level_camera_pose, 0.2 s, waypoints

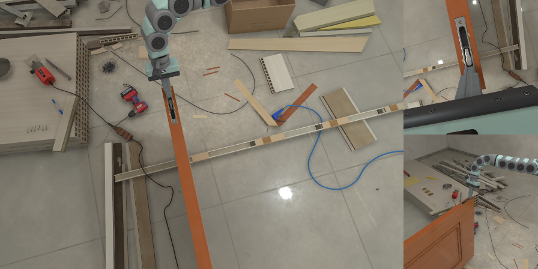R -123 934 422, 8 94 -33, -97 0 -23, 0. Base. Camera 1797, 0 96 27, 100 -1 0
R469733356508594467403500477000 B500500500

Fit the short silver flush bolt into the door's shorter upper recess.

R469734355
